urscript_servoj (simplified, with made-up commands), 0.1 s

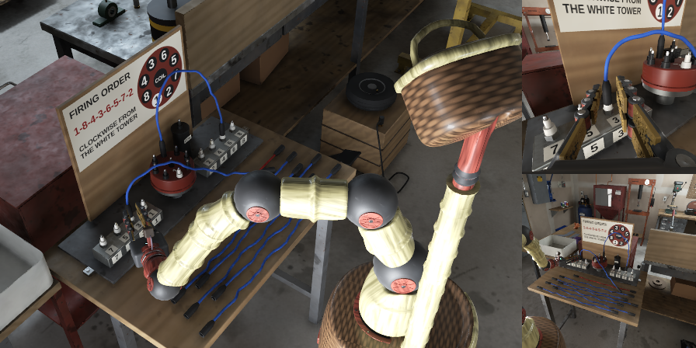R joints -14 25 56 70 -115 72 -26, 774 -64 118, 69 -72 -8, -72 -69 -2, 25. Torso joints 171. Base. Camera 52 937 1440, 23 -67 -70, -95 -32 0
servoj([-0.2406, 0.4317, 0.9732, 1.2133, -1.9985, 1.2542, -0.4480])
rq_move(206)
set_torso([0.171])
set_base([0.000, 0.000, 0.0000])

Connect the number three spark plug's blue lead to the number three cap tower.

servoj([-0.2581, 0.3349, 0.9866, 1.2604, -1.8652, 1.2432, -0.3213])
set_base([0.000, 0.000, -0.0001])
